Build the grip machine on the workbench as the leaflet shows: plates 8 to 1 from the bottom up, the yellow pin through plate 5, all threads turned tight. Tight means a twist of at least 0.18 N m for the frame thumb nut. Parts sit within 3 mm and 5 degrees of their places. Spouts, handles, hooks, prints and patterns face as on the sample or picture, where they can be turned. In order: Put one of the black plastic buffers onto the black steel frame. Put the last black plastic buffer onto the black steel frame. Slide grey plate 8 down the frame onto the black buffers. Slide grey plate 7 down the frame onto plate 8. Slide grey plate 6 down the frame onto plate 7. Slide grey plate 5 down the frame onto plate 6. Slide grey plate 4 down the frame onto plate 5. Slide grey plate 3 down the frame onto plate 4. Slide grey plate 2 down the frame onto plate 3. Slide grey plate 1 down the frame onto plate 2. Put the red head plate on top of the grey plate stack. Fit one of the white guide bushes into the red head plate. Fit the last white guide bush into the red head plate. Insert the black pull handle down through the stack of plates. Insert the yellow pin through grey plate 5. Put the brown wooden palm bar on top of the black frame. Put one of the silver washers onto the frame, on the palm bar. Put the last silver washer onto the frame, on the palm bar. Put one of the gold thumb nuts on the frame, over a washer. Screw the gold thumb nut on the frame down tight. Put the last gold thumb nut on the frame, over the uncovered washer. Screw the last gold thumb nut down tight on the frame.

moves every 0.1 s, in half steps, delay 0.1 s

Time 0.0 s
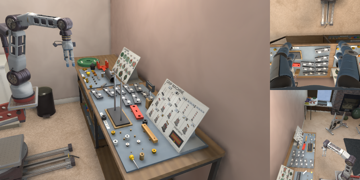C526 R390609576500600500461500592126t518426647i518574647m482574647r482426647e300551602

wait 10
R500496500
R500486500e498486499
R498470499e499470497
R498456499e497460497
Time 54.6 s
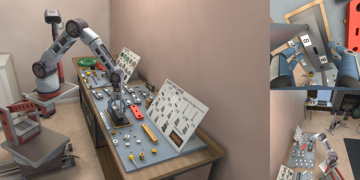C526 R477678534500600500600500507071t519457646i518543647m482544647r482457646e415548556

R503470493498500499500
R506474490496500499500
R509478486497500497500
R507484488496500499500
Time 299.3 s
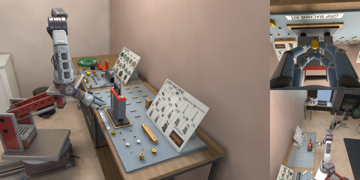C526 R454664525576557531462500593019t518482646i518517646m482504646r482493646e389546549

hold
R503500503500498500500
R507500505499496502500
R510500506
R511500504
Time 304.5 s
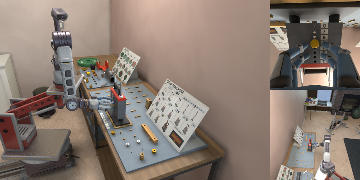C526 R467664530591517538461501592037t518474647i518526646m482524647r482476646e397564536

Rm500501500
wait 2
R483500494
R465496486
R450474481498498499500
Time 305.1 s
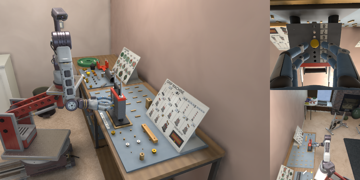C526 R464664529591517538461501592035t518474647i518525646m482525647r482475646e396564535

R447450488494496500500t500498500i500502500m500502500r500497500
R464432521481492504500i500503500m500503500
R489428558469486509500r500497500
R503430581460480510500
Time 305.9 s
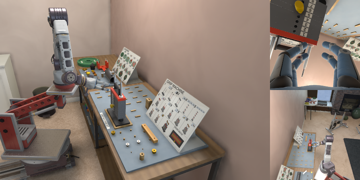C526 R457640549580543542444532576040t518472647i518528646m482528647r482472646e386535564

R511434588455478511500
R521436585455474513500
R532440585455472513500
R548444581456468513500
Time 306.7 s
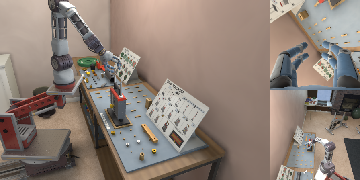C526 R473618582552580530415550516040t518472647i518528646m482528647r482472646e373518608

R603484533471460519500
R606492525474460518500
R607494522475460516500
R610496521476462517500
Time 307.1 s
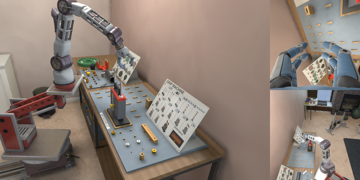C526 R492615587535590525409539485040t518472647i518528646m482528647r482472646e390522605

R609496522476462517500
R608496520476462519500
R607494522476462517500
R605494521476462517500
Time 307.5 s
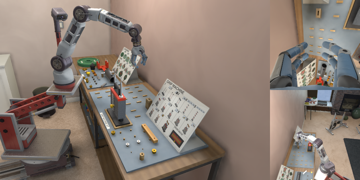C526 R516614592513598514415519451040t518472647i518528646m482528647r482472646e415532604

R600496519477464515500
R582498516482472513500
R558496511488480508500
R530496505494488504500
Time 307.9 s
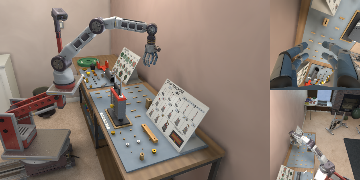C526 R535613595501600501428501431040t518472647i518528646m482528647r482472646e439551606

hold
hold
hold
B500500499
B500500491
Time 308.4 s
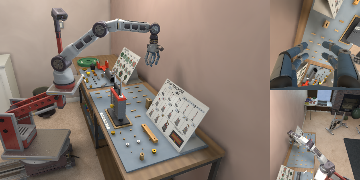C526 R537613596500600500430499428040t518472647i518528646m482528647r482472646e444557607

B499500477
B498500460
B498499445
B498499435
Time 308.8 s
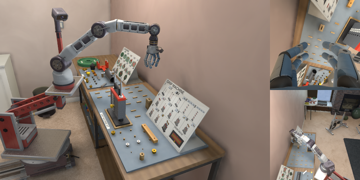C526 R535613581500600500426499433040t518472647i518528646m482528647r482472646e443557598

B497499430
B497498430
B498498433
B499499442
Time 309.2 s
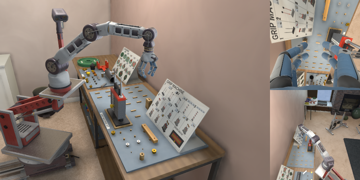C526 R522613533500600500414500449040t518472647i518528646m482528647r482472646e435557568

B499499455
B499499471
B499500487
hold
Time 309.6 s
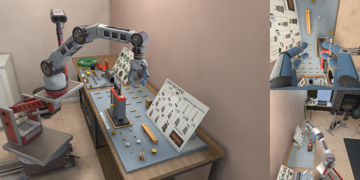C526 R508613502500600500408500461040t518472647i518528646m482528647r482472646e426557548

hold
hold
hold
hold
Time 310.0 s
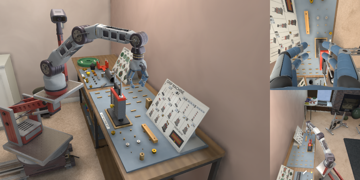C526 R507613501500600500408500461040t518472647i518528646m482528647r482472646e426557548

R501500503
R503500508 B501500498
R507500515500498500500 B501500496
R509500521500496500500 B500501493
R513498528500496500500 B500501491
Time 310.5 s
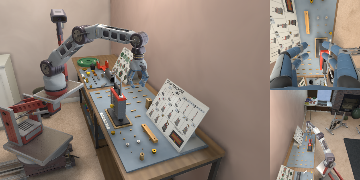C526 R508613501500600500408500461040t518472647i518528646m482528647r482472646e426556548

R515500534500496500500 B501501489
R519502539500494500500 B502501487
R519498546500494500500 B502501485
R524502550500494500500 B501502482
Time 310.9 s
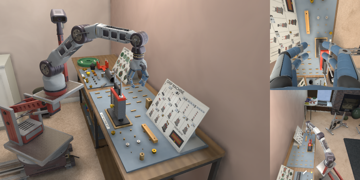C526 R508613502500600500408500461040t518472647i518528646m482528647r482472646e426556547

R524498556500492500500 B501502481
R527500559500492500500 B502502480
R528500562500492500500 B502502479
R529500569500490500500 B502502477
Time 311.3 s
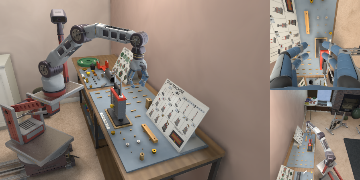C526 R508613502499600500408499461040t518472647i518528646m482528647r482472646e425555546

R531502570502490501500 B502502476
R532500572502490501500 B502503476
R532500572500490500500 B501503476
R532500572501490498500 B502502476
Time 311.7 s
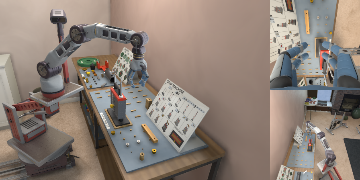C526 R508613502499600500408499461040t518472647i518528646m482528647r482472646e424554544

R532500572501490498500 B502502475
R533502570500490500500 B501503475
R530496572500490500500 B501503476
R531500565500492500500 B502502477
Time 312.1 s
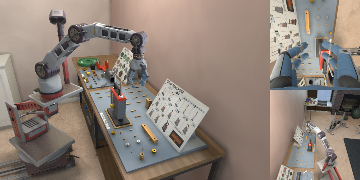C526 R508613502500600500408500461040t518472647i518528646m482528647r482472646e423554543

R529500565500492500500 B502502478
R528502562500492500500 B501502479
R527500559500492500500 B501503480
R525500552500492500500 B501502482
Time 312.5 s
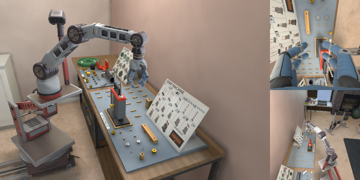C526 R508613502500600500408499461040t518472647i518528646m482528647r482472646e422554541

R523500547502492501500 B501502483
R518500541502494501500 B501502485
R518500537500496500500 B501502487
R516500532500496500500 B501501490
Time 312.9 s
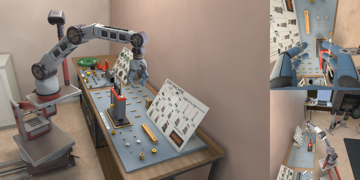C526 R508613502499600500408499461040t518472647i518528646m482528647r482472646e422555539

R512500524501496498500 B500501492
R509502516 B500501494
R504498512500498500500 B500500496
hold
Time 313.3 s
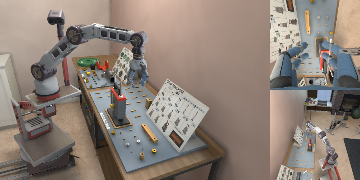C526 R508613502500600500408500461040t518472647i518528646m482528647r482472646e421555539

hold
hold
hold
R506518496501500498500t500499500i500501500m500501500r500499500
R514542490501500496500
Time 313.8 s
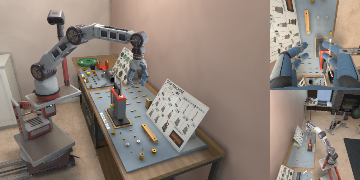C526 R508613502500600500408500461040t518472647i518528646m482528647r482472646e421555538

R525568484502500494500
R531584480503500493500
R536598478504500491500
R537602476504500491500
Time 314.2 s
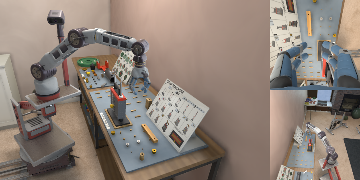C526 R513625499503600502408504461041t518472647i518529646m482529647r482471646e424560536

R538602474504500491500
R538602474504500489500
R537602476504502489500
R537602476504502491500
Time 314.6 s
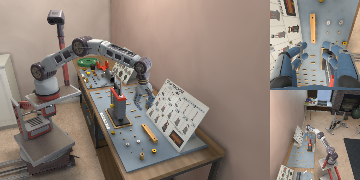C526 R521647494510599505409511461042t518472647i518529646m482529647r482471646e430571531

R535602477504500491500
R531594480504500491500
R520576486
R511558494501500496500
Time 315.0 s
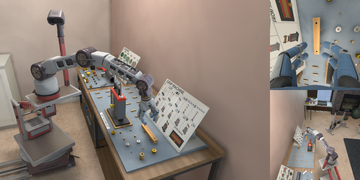C526 R527665490515599507409517462042t518472647i518529646m482529647r482471646e436586526

R505530498
hold
hold
hold
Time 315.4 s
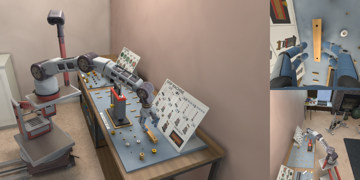C526 R530676488517598508410519462042t518472647i518529646m482529647r482471646e437592524

R499512502
R499528502
R499542502
R500544500
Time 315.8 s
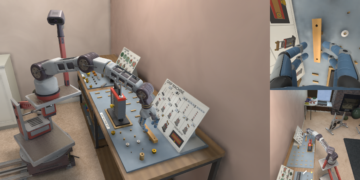C526 R530677489517598508410519462042t518472647i518529646m482529647r482471646e437592524

R500538500
R500530500
R500526500
R500522500
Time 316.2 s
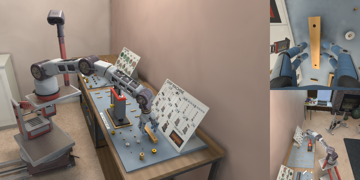C526 R530686489517598508410519462042t518472647i518529646m482529647r482471646e438596524

R500512500
hold
hold
Rt500502500i500499500m500498500r500501500
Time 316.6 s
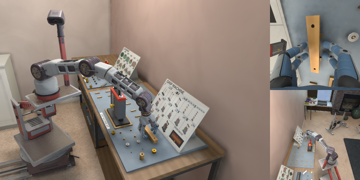C526 R530689489517598508410519462042t518472647i518529646m482529647r482471646e439598524

Rt500505500i500495500m500495500r500505500
hold
Rt500505500i500495500m500495500r500505500
Rt500505500i500495500m500495500r500505500
Rt500505500i500495500m500495500r500505500
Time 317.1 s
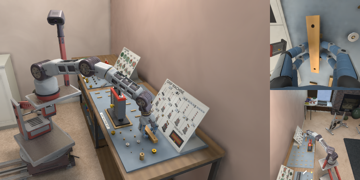C526 R530689489517598508410519462031t518477647i518524646m482523647r482476646e439598524

Rt500505500i500495500m500495500r500505500
Rt501500500i500501500m500499500r500501500
Rt500510496i500486495m500485495r500514495
Rt500520491i500472487m500472487r500528487
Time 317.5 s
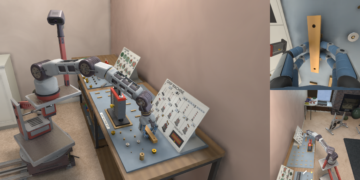C526 R530689489517598508410519462027t518479647i518522647m482521647r482479647e439598524

Rt500527487i500462480m500462479r500537480
hold
Rr500535482
hold
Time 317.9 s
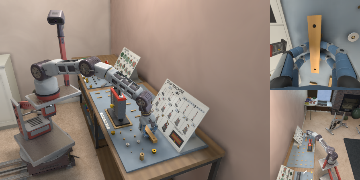C526 R530689489517598508410519462022t518482646i518520646m482519646r482482645e439598524

Rr500534482
R500496500
R500478500
R497456501
R490428509
R480412518
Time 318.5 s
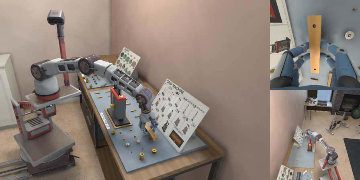C526 R529683489518598508410519462022t518482646i518520646m482519646r482482645e438595524

R473398526
R468396528
R467394530
R467396530
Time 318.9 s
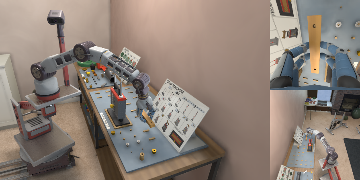C526 R523662494518598508410520462022t518482646i518520646m482519646r482482645e432576528

R467396530
R465396530
R465396530499498502500
R467396530
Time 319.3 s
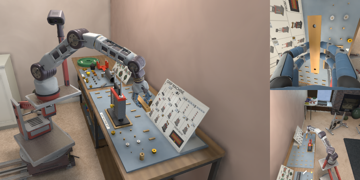C526 R516640501518598508410520462022t518482646i518520646m482519646r482482645e423560534

R467394530
R467396530502500501500
R464398533
R460404538
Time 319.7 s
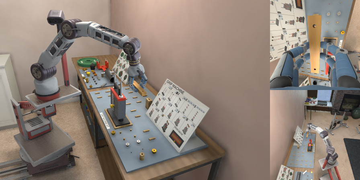C526 R509618507517598508410519461022t518482646i518520646m482519646r482482645e414547540

R447416548
R435438559
R424462570
R419482572
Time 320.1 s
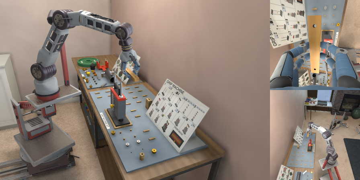C526 R497603518517598508410519461022t518482646i518520646m482519646r482482645e401536547

R416492573
R422500569
R442514551
R467526530
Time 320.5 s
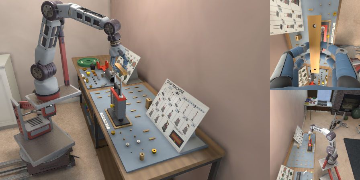C526 R481602533518598508410519461022t518482646i518520646m482519646r482482645e384525557

R487520512
hold
hold
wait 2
R501506498499498504500
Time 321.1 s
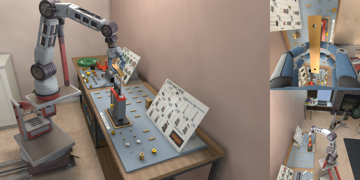C526 R478605535517598509410519461022t518482646i518520646m482519646r482482645e380524559

R501512498496498505500
hold
R500502500499500502500
R500500500
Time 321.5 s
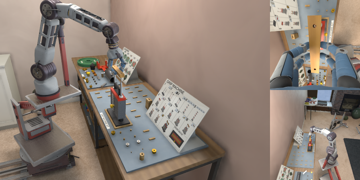C526 R478607535515599507410516460022t518482646i518520646m482519646r482482645e381524559

hold
hold
R500504500
R499506502
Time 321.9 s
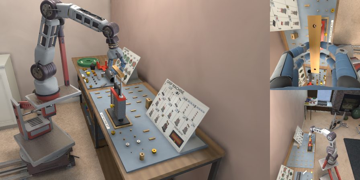C526 R478607535514599507410516460022t518482646i518520646m482519646r482482645e381524558

R500508500
R500506500
Ri501463480m501463479r501534483
hold
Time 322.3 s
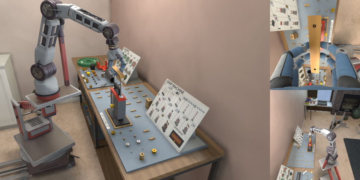C526 R478608535514599507410516460022t518482646i518520646m482519646r482482645e382524558

hold
R500512500
R500524500
R500530500
R500528500
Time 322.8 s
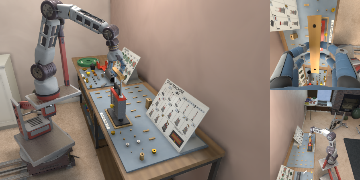C526 R478611535514599507410516460022t518482646i518520646m482519646r482481645e382524558

R500526500
R500520500
R500510500
hold
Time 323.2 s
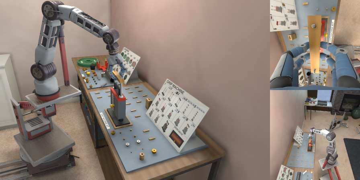C526 R478616535514599507410516460022t518482646i518520646m482519646r482481645e384525558

hold
R500502500t500513495i501480492m501480492r501518493
Rt500501500i500499500m500499500r500501500
Rt500499500i500501500m500501500r500499500
hold
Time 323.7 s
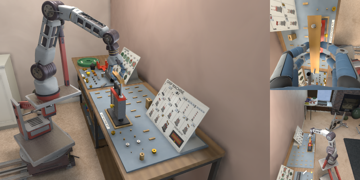C526 R478617535514599507410516460025t518481646i518521646m482521646r482480646e384525558

Rt500500499
Rt500499500i500501500m500501500r500500499
Rt500495500i500504500m500505500r500496500
Rt500493500i500506500m500506500r500494500
Rt500494500r500494501
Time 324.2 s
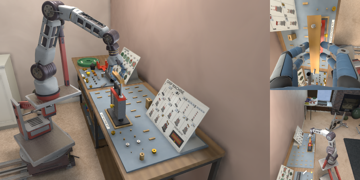C526 R478617535514599507410516460031t518477646i518524646m482524646r482477646e384525558

Ri500502500m500502500r500497501
hold
hold
R500478500
R501456496i500499500m500499500r500502500
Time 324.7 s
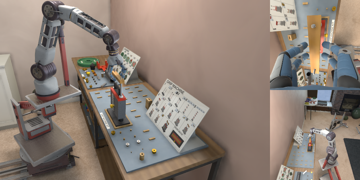C526 R478617535514599507410516460039t518473646i518527646m482527646r482473647e384525558

R509442476r500501500
R521446450499500502500t500505499i500492498m500491498r500509498
R532460422499502504500t500500501i500499500m500499500r500501500
R540478406499502504500
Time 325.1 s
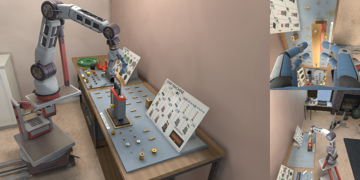C526 R479608532514599507410516460038t518473646i518527646m482526646r482474647e384525556

R544490397499500504500t500506499i500492498m500491498r500508498
R544492397497500503500t500501500i500500501m500501501r500499501
R544496397497500503500t500504499i500496499m500496499r500504499
R543502399497500503500t500498501i500504502m500505502r500495502
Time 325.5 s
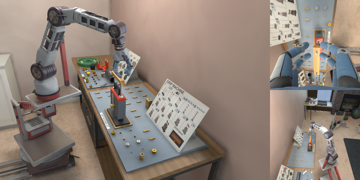C526 R487603512511599506409513460029t518477646i518521645m482521645r482480645e396533546

R543520403499500504500i500503501m500503501r500496501
R540542417499500504500
R533574442497500503500m500502500r500498500
R525594467497500503500
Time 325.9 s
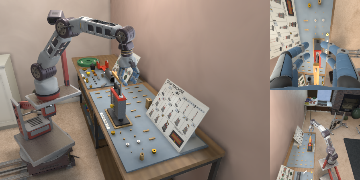C526 R497607489508600505409509460032t518476647i518524647m482523647r482476647e410547533

R522606481497502503500
R522610483497502503500
R520608482497500503500
R520610480499500504500
